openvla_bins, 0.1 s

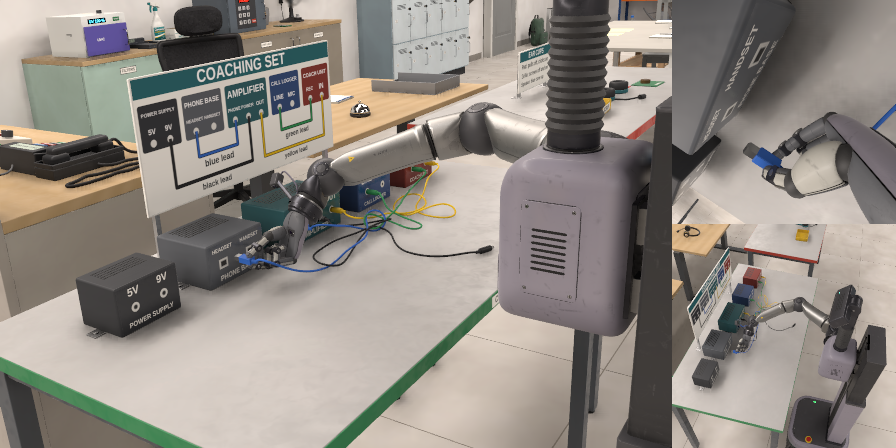R -145 61 1290, -76 34 -56, 14 92 37, 0, tips 13 30 104, 15 50 105, 5 34 54, -8 35 48. Base. Camera 546, -6 -94 -34

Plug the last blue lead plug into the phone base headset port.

123 130 133 126 130 126 0 128 128 128 128 128 128 128 128 128 128 128 128 128 128 128
